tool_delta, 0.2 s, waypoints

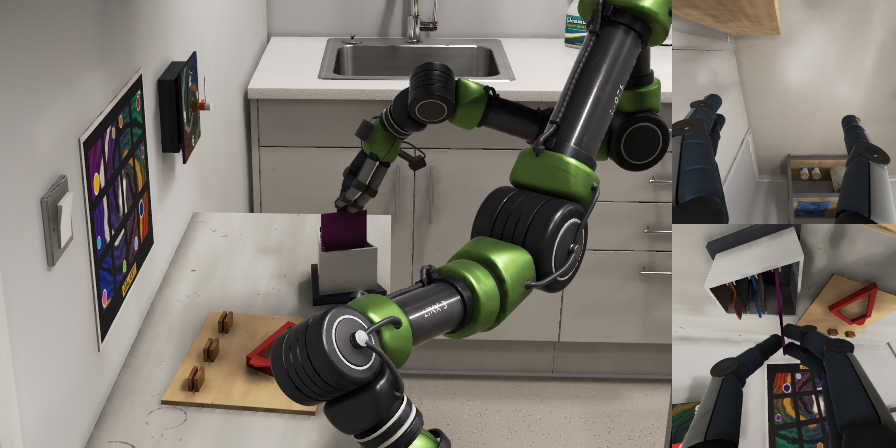R 14 657 1733, -52 84 -19, 28 -5 -96, 0, tips 0 -9 145, 12 7 147, -12 7 147. L 60 696 854, 0 100 0, 99 0 -15, 126, tips 0 75 145, 12 -74 147, -12 -74 147. Base. Camera 823, 0 37 93, 100 0 0

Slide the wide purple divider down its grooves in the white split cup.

R521500531524499500500t500504499i500496499m500496499 L499500500500500500500 B500500500
